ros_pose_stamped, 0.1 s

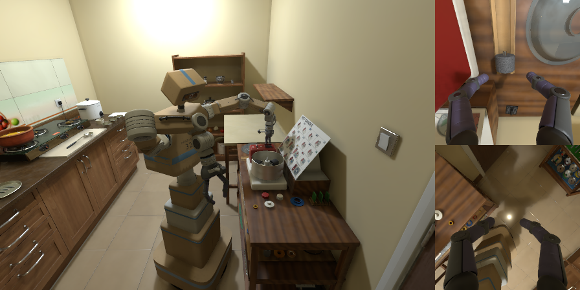R 399 -339 282, 31 -14 -94, -43 -90 0, 45, tips 0 -31 146, 0 30 146. L 411 555 108, 0 0 -100, -42 91 0, 69, tips 0 43 146, 0 -43 146. Base. Camera 682 -916 822, -39 81 -43, 91 42 -4
right_pose: {position: {x: 0.3990, y: -0.3386, z: 0.2821}, orientation: {x: 0.961, y: -0.216, z: 0.170, w: 0.036}}
right_gripper: {position: 0.0446}
right_thumb: {thumb_x: 0.0000, thumb_y: -0.0312, thumb_z: 0.1462}
right_index: {index_x: 0.0000, index_y: 0.0300, index_z: 0.1463}
left_pose: {position: {x: 0.4107, y: 0.5545, z: 0.1080}, orientation: {x: 0.213, y: -0.977, z: 0.000, w: 0.001}}
left_gripper: {position: 0.0691}
left_thumb: {thumb_x: 0.0000, thumb_y: 0.0429, thumb_z: 0.1461}
left_index: {index_x: 0.0000, index_y: -0.0429, index_z: 0.1463}
base: {forward: 0.0000, left: 0.0000, turn_left: 0.000}

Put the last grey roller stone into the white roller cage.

right_pose: {position: {x: 0.3993, y: -0.3389, z: 0.2818}, orientation: {x: 0.961, y: -0.216, z: 0.170, w: 0.035}}
right_index: {index_x: 0.0000, index_y: 0.0308, index_z: 0.1462}
left_pose: {position: {x: 0.4071, y: 0.5498, z: 0.0961}, orientation: {x: 0.214, y: -0.977, z: 0.001, w: -0.001}}
left_gripper: {position: 0.0696}
left_thumb: {thumb_x: 0.0000, thumb_y: 0.0433, thumb_z: 0.1459}
left_index: {index_x: 0.0000, index_y: -0.0432, index_z: 0.1462}
